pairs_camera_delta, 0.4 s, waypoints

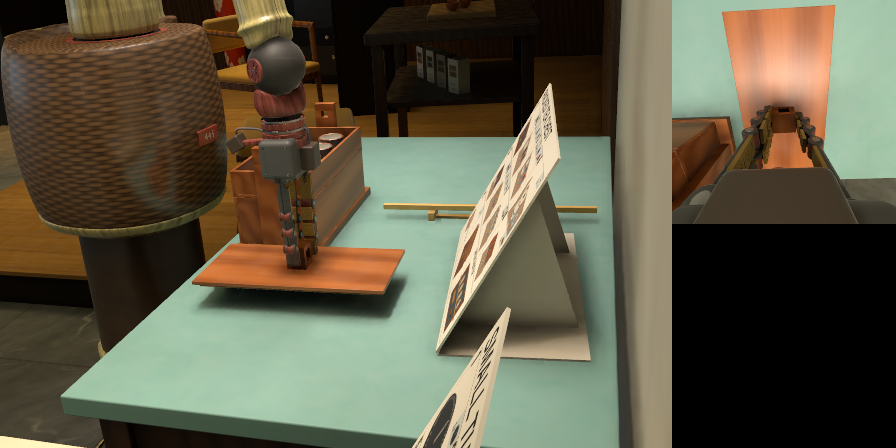R -59 35 1206, 9 93 35, -29 36 -89, 33. Base. Camera 1313, -9 -93 -35

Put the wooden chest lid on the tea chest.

position x=+58 y=-143 z=-22 rotation rx=-1.7 ry=-17.6 rz=-7.0 grip=-11 | base forward=+0 left=+0 turn_left=+0.0
